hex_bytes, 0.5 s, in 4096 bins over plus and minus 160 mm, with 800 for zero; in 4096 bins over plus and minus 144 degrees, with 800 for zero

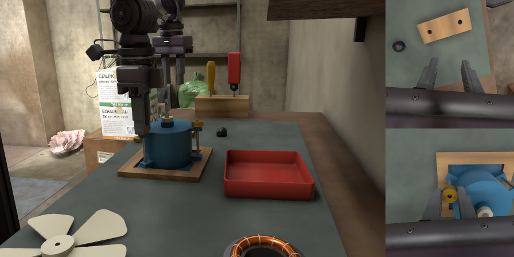R -104 167 588, 0 100 0, 14 0 99, 23. L -57 117 883, 0 100 -1, -82 1 57, 36. Base. Camera 1131, -1 29 96, 100 3 0

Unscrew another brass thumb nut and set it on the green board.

8037F87FC7FE8014BCFFF8027FB7FF7FD7FEAC3AB1800800800
